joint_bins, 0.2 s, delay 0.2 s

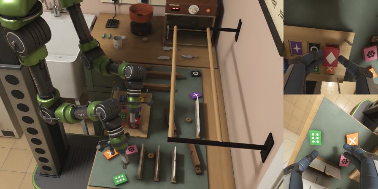R joints 23 -3 127 -18 -89 -156, 420 -404 82, 0 1 -100, -60 80 1, 64, tips 0 -41 145, 12 40 146, -12 40 146. L joints -42 20 95 28 -86 138, 448 -179 65, 0 0 -100, 1 -100 0, 35, tips 0 26 145, 12 -25 146, -12 -25 146. Torso joints 660. Base. Camera 575 -1070 1091, -7 72 -69, 99 11 1

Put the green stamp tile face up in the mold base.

132 129 120 129 133 131 131 128 128 128 128 128 128 128 128 128 128 128 127 128 128 128 41 128 128 128 128 128 128 128 128 128 128 128 128 128
